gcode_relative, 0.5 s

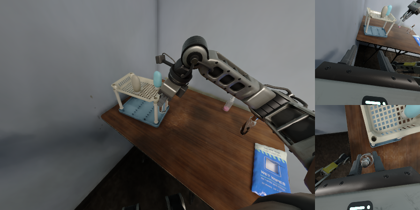R 428 -96 228, 24 30 -92, 77 -64 -1, 29. L 324 447 261, 62 -69 -38, -74 -67 0, 60. Base. Head -11 43. Camera 121 -16 506, 71 -14 -69, -19 -98 0

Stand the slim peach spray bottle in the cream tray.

T1 G91 G1 X31.6 Y7.3 Z58.6 A0.0 B0.1 C-2.3 S26.8
